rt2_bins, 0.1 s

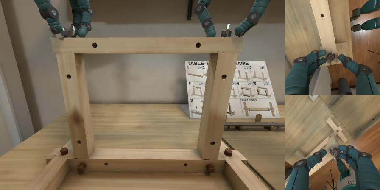R 466 -160 325, 0 0 -100, -64 -77 0, 31, tips 0 -24 146, 12 23 146, -12 24 147. L 462 142 327, 0 0 -100, -97 26 0, 30, tips 0 24 146, 12 -23 147, -12 -23 147. Base. Head 0 15. Camera 201 0 266, 96 0 -27, 0 -100 0

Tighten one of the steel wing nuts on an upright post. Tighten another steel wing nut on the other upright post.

0 127 127 128 128 128 128 214 128 129 128 128 128 128 128 127 128 128 128 129 128 126 130 213 128 127 128 128 128 128 128 129 128 128 128 128 128 128
